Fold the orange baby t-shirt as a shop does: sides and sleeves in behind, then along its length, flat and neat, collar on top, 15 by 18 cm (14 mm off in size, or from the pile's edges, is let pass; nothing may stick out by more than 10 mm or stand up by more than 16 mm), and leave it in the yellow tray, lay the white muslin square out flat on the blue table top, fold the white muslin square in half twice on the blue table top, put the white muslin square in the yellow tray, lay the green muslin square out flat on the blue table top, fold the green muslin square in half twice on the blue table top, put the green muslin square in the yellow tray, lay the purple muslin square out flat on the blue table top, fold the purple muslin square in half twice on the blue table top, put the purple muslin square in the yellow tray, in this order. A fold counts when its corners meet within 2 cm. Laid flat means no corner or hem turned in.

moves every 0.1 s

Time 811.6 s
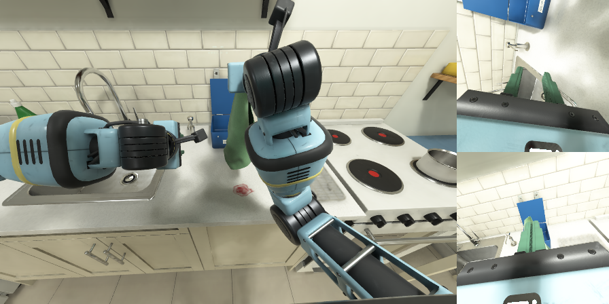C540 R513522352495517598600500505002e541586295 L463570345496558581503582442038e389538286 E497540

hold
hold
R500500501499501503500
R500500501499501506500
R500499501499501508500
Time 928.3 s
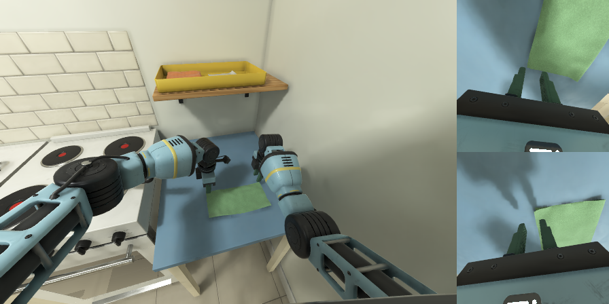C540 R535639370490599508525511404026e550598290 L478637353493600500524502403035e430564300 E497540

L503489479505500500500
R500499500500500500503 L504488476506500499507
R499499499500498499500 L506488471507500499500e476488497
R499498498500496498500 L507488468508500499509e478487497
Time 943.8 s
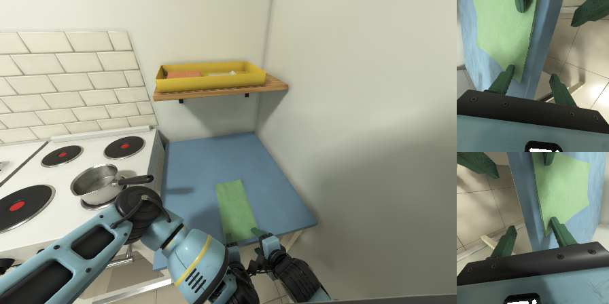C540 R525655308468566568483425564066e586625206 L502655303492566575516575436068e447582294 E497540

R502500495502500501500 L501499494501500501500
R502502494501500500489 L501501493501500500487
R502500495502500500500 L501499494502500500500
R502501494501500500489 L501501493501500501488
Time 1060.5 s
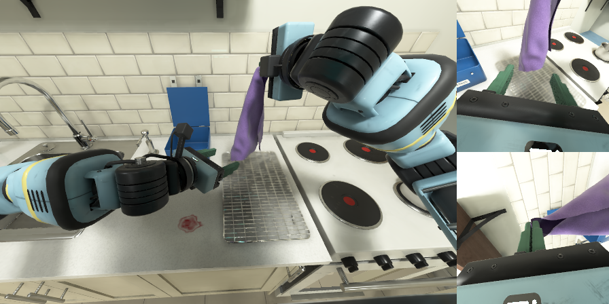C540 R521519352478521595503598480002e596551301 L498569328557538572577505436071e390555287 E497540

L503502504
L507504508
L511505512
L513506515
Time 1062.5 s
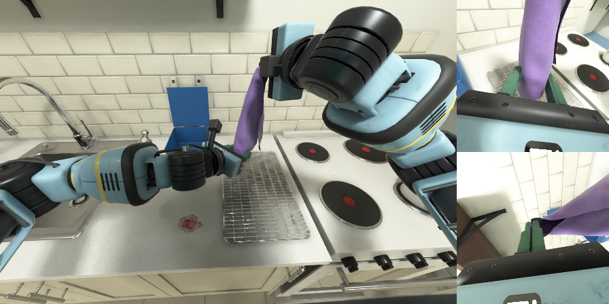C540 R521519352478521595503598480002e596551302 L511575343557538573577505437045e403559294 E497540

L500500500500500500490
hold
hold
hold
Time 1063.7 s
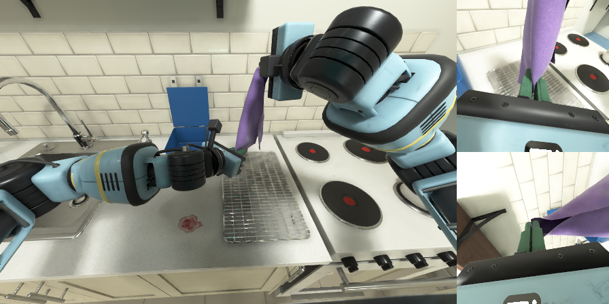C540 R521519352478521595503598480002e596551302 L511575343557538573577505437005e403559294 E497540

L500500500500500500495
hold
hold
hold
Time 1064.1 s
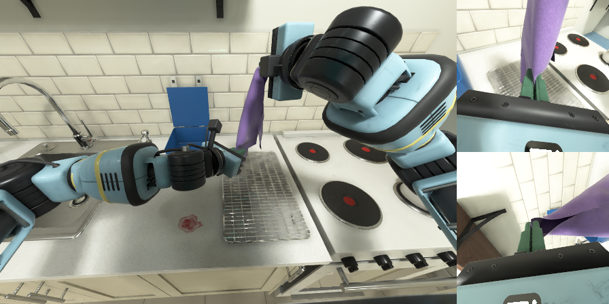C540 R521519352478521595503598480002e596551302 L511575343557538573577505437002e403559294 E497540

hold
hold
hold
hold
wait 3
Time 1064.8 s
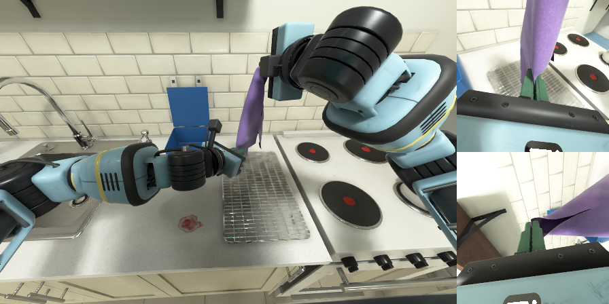C540 R521519352478521595503598480002e596551302 L511575343557538573577505437002e403559294 E497540

hold
hold
hold
R501500501 L496497500501500503500
R502500502 L492495500502499506500
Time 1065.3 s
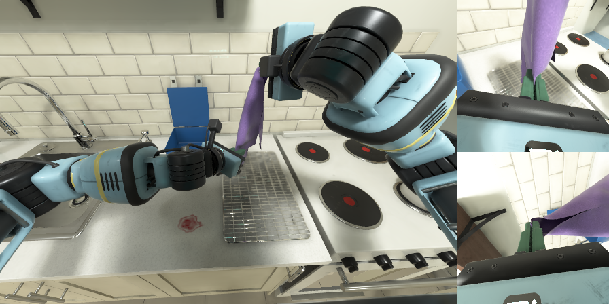C540 R521519352478521595503598480002e597551301 L511575343557538573577505437002e403558294 E497540

R503500502 L489493500503499508500
R504500502499499501500 L488492500503499509500
R504500503 L486490500503498510500
R504500503 L485488501504498511500
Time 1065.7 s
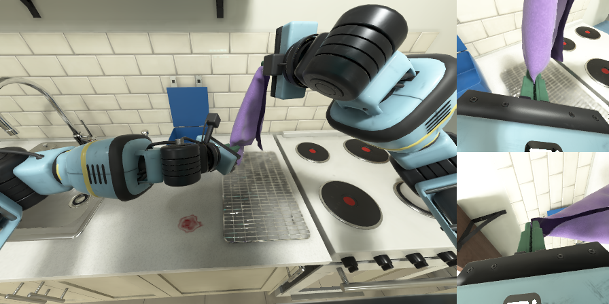C540 R522519353477521595503598479002e598552301 L505571343550542576577519439002e401552294 E497540

R505500503 L484487501504498513500e497475499
R506500504 L483485501504498514500e498472499
R506500504500499500500 L483483501505497515500e499472499
R506501504 L483483502505497515500
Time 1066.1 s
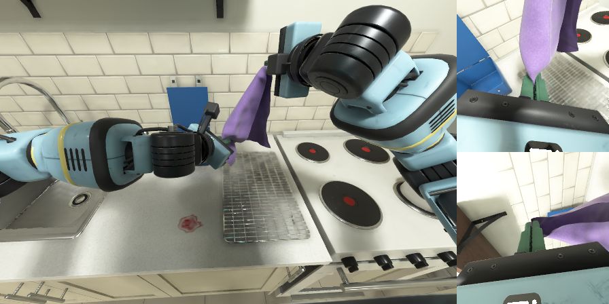C540 R524519354477521595503598479002e600552300 L498565344538546580573538444002e400541293 E497540

R506499504499499500500e507497496 L484479502505497516500
R506500505 L484479503505497517500
R507500504500499500500 L485477503506497517500
R506502504 L486477504506497517500
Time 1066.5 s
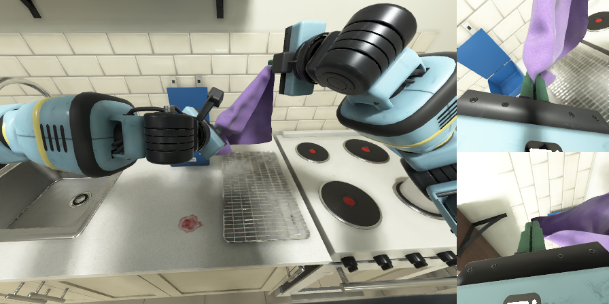C540 R527519357476522594504597478002e603552298 L491556345524546585564559450002e401530292 E497540

R506500505500499500500 L486475504506497517500
R507499505 L487474504505497517500
R507499504499499500500 L488473504505497517500e508472494
R507500504 L490473504506497517500
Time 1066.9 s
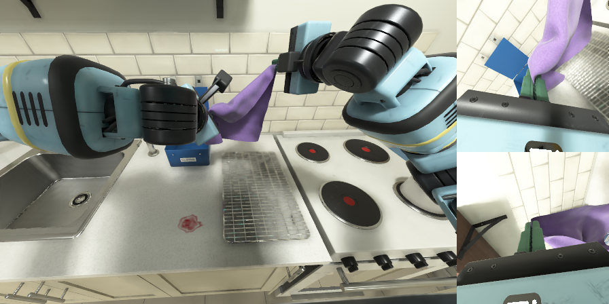C540 R530519358474523594504597477002e605553297 L486545346508543590548577458002e404519290 E497540

R506500504 L492474505506497516500
R506500504500499500500 L495474505505498516500
R506500504 L496474506505498515500
R506500504 L498476505505497514500
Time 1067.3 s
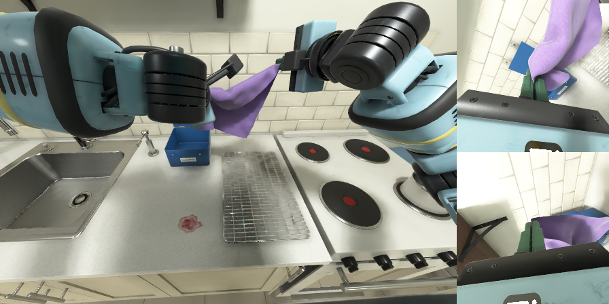C540 R532519360473523594504597477002e607553296 L483535348497537593532588466002e409510288 E497540

R504500504 L499478505505497513500e512482495
R504500503499499500500 L499478505504498512500e510483494
R504500503 L498480504504499511500e508486494
R504500502 L499483504503499509500
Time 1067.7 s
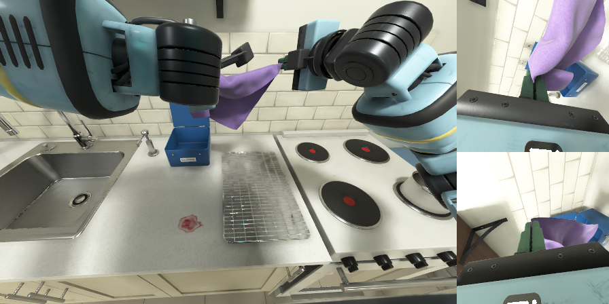C540 R534519361473524593505597476002e608554295 L482525350487530595516595472002e414503286 E497540

R503500502 L499484503503498508500
R503500502 L499486503502498507500
L500493501
L500498501501500501500
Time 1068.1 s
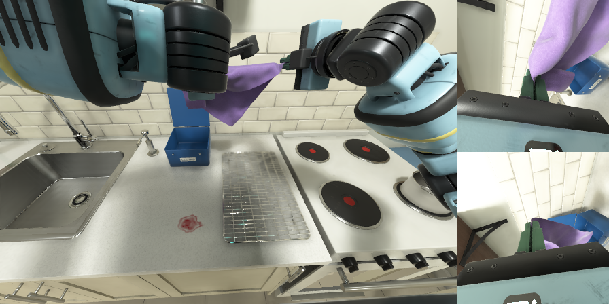C540 R536519362472524593505597476002e609554295 L482519351482525595505597476002e416500285 E497540

hold
hold
hold
hold
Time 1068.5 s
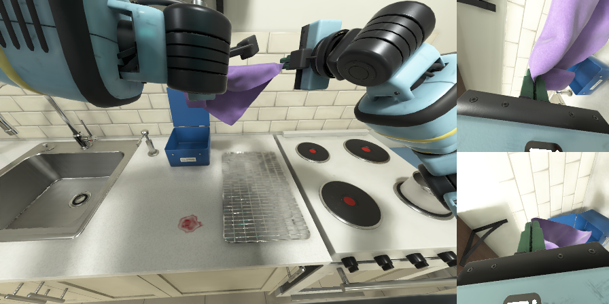C540 R536519362472524593505597476002e609554295 L482519351482524595505597477002e417500285 E497540

hold
hold
hold
hold
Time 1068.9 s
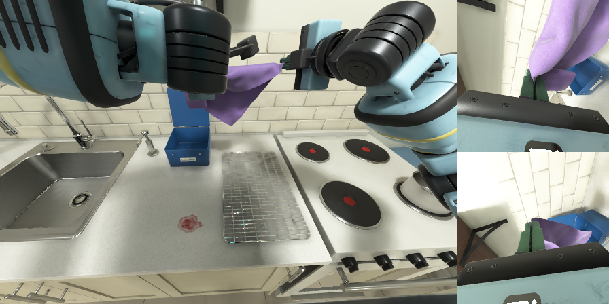C540 R535519362472524593505597476002e609554295 L482519351482524595505597477002e416500285 E497540

Re493509503
Re483520507
Re476527509
R500501501500500500500e473527509
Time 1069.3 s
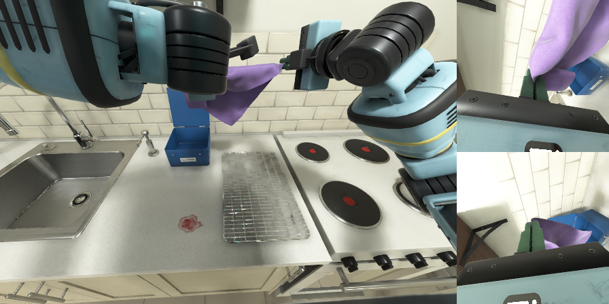C540 R535519362472524593505597476002e603561297 L482519352482524595505597477002e416500285 E497540

Re471526509
Re468524508
Re466523506
Re464520505
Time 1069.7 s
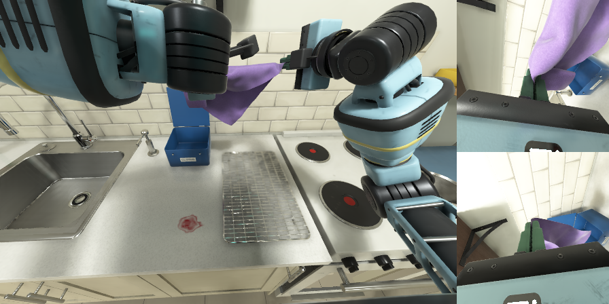C540 R535519362472524593505597476002e590571300 L482519351482524595505597477002e416500285 E497540

R499501500e462519504
Re461517502
Re461513501
Re471508500
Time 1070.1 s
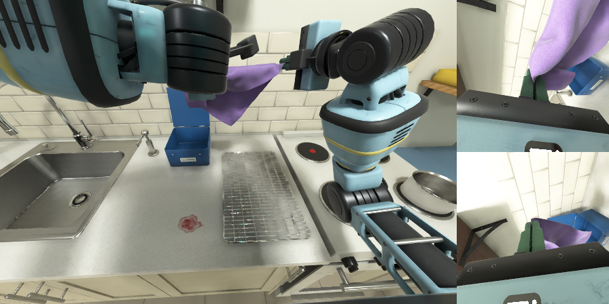C540 R535519362472524593505597477002e574579301 L482519351482524595505597477002e416500285 E497540

R500502500
hold
hold
hold
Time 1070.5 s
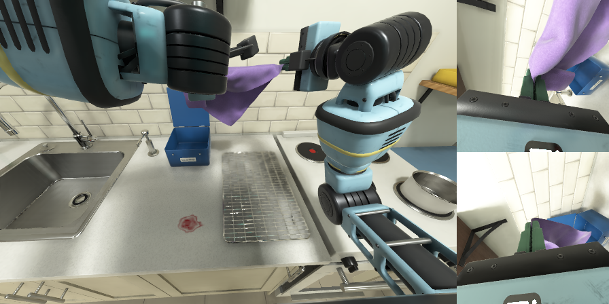C540 R535519362472524593505597477002e570580301 L482519351482524595505597477002e416500285 E497540

hold
hold
hold
hold
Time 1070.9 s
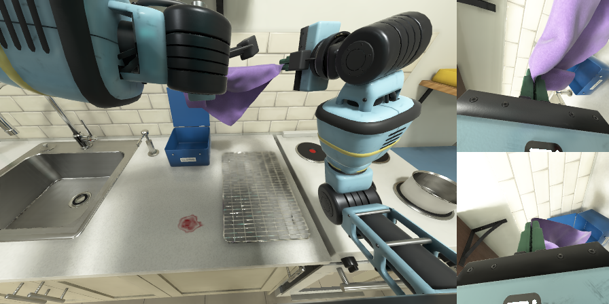C540 R535519362472524593505597477002e571580301 L482519351482524595505597477002e416500285 E497540

hold
hold
hold
hold
B499499500
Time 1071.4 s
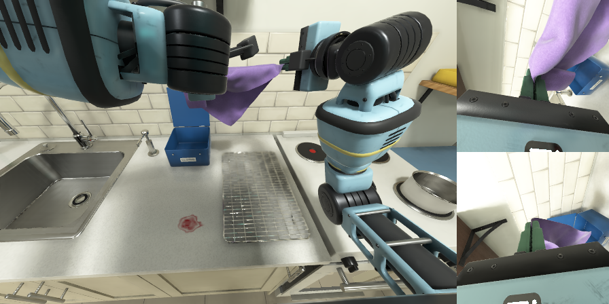C540 R535519362472524593505597477002e571580301 L482519352482524595505597477002e416500285 E497540

B496496499
B490490498
B483483497
R503499497500500500500 B477476496
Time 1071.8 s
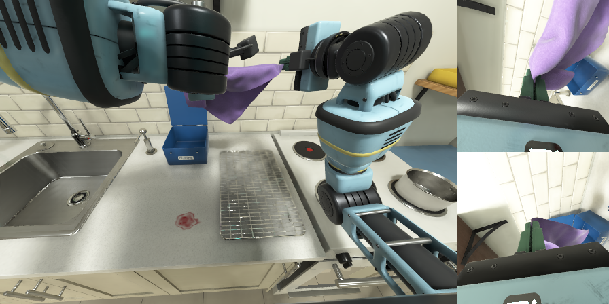C540 R536519362472524593505597476002e571580300 L482519352482524595506597476002e417500284 E497540

B472471494
B469468494
B467467494
B467466494
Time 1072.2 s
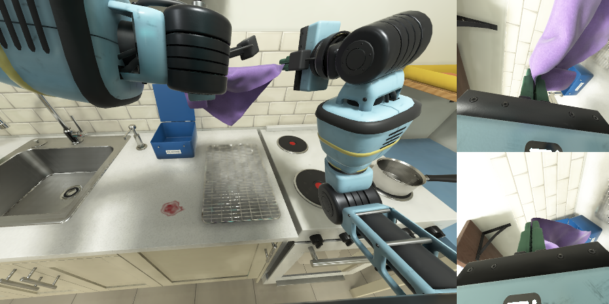C540 R535519362472524593505597477002e571580301 L482519351482524595505597477002e416500285 E497540

B468467493
B471470494
R500500501 B475475495
B480480496
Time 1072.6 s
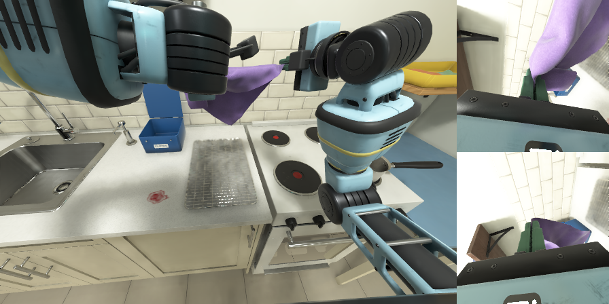C540 R535519362472524593505597477002e570580302 L482519351482524595505597477002e416500285 E497540

B486486497
B493493499
B499498500
B501499500
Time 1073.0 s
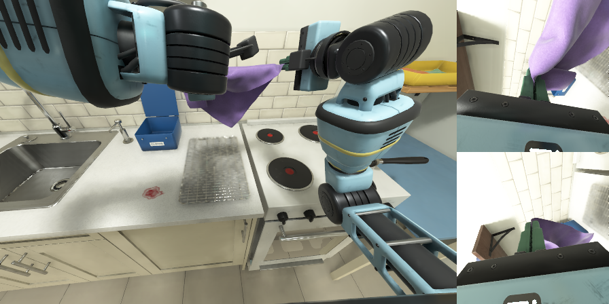C540 R535519362472524593505597477002e570580302 L482519351482524595505597477002e416500285 E497540

B501497499
B500494499
B500492499
B500491499
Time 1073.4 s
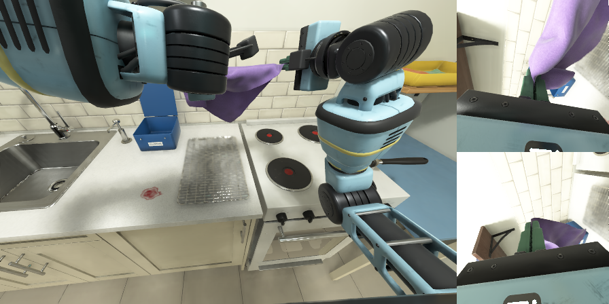C540 R535519362472524593505597477002e571580301 L482519352482524595505597477002e416500285 E497540

B501490499
B501488499
B501486498
B501485498
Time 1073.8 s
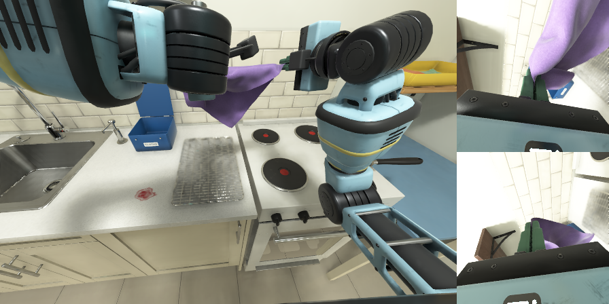C540 R536519362472524593505597476002e572580301 L482519352482524595505597477002e418500285 E497540

B501484498
B501482498
B501480497
B501478497
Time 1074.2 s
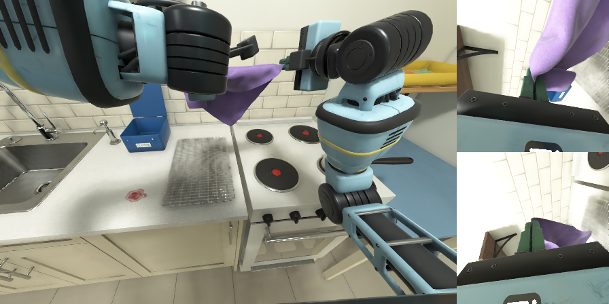C540 R536519362472524593505597477002e571580301 L482519352482524595505597477002e417500285 E497540

B502477497
B502476497
B502475497
B502473497
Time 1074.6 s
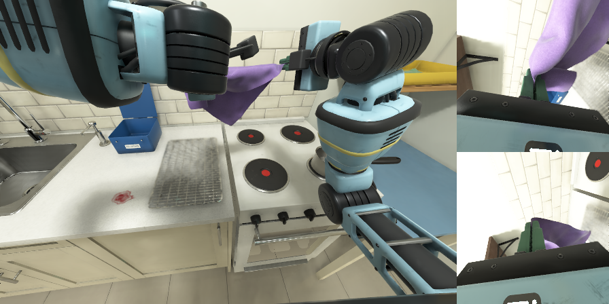C540 R535519362472524593505597477002e571580301 L482519351482524595505597477002e417500285 E497540

B502472496
B502471496
B502469496
B502468496
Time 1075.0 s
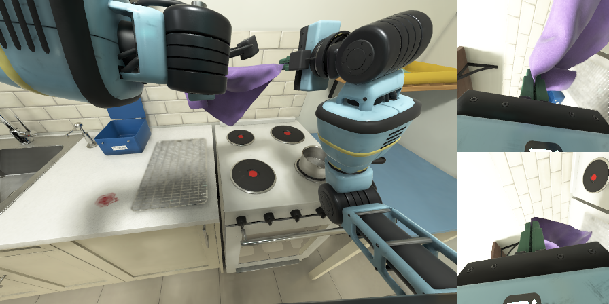C540 R535519362472524593505597477002e573580301 L482519351482524595505597477002e418500285 E497540

B502467496
B502466496
B502465496
B503464495
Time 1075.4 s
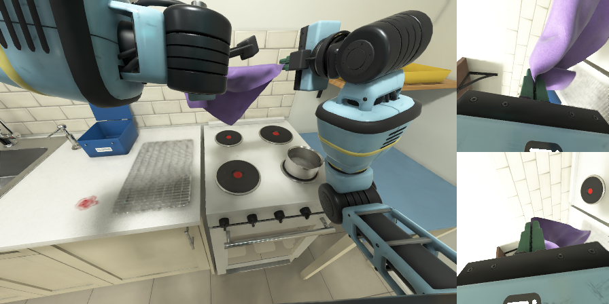C540 R535519362472524593505597477002e573580301 L482519352482524595505597477002e419500285 E497540

B503464495
B503463495
B502462495
B502461495
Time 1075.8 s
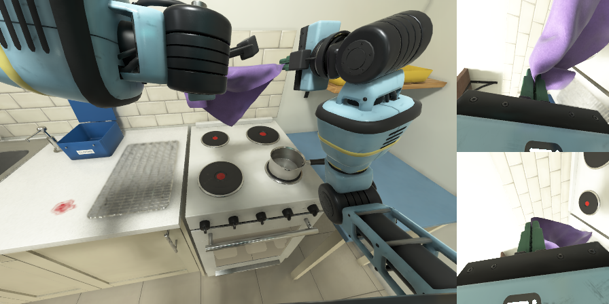C540 R535519362472524593505597476002e571580301 L482519351482524595505597477002e417500285 E497540

B503461495
B503460495
B503459495
B503459495
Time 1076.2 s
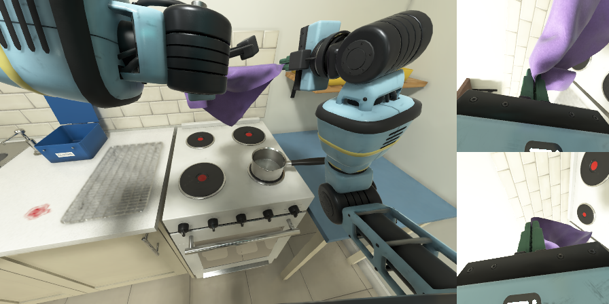C540 R535519362472524593505597477002e573580301 L482519351482524595505597477002e419500285 E497540

B503459495
B503459495
B503459495
L500500500 B502458495
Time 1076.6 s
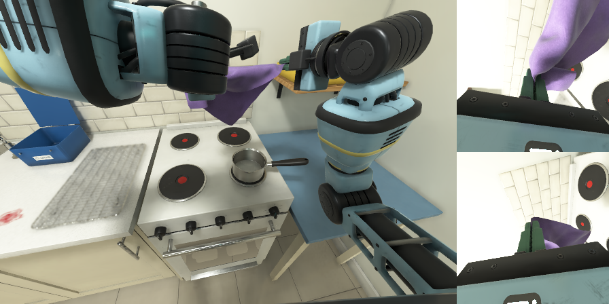C540 R535519362472524593505597477002e571580301 L482519351482524595505597477002e416500285 E497540

B502458495
B503458495
B503459494
B503459494
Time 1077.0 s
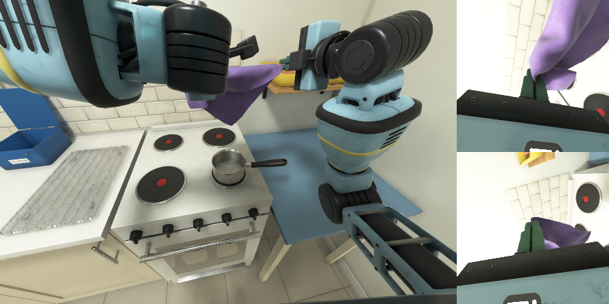C540 R535519362472524593505597477002e571580301 L482519351482524595505597477002e416500285 E497540

B503459495
B503459495
B503459495
B503460495
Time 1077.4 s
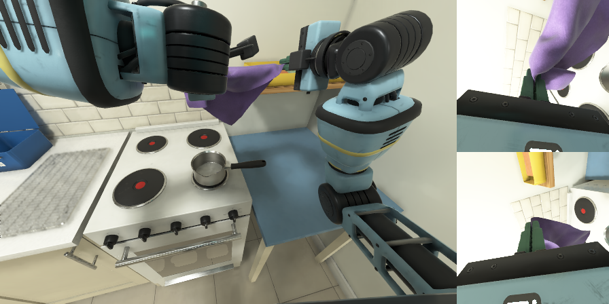C540 R535519362472524593505597477002e573580301 L482519351482524595505597477002e419500285 E497540

B502461495
B502461495
B503462495
B503462495
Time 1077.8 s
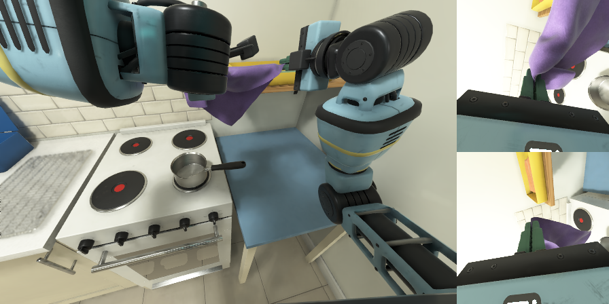C540 R535519362472524593505597477002e571580301 L482519351482524595505597477002e416500285 E497540

B502463495
B502464496
B503465496
B503466496
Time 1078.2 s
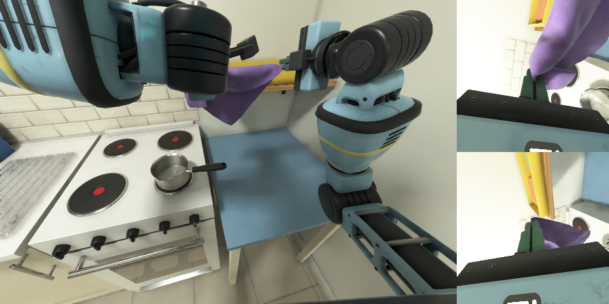C540 R535519362472524593505597477002e571580301 L482519351482524595505597477002e416500285 E497540

B502467496
B502468496
B502469496
B502471496
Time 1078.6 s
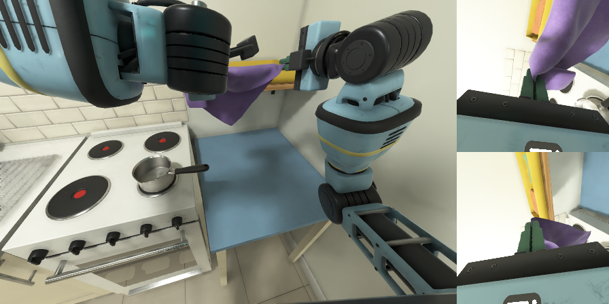C540 R535519362472524593505597477002e571580301 L482519351482524595505597477002e416500285 E497540

B502472496
B502473496
B502474497
B502476497
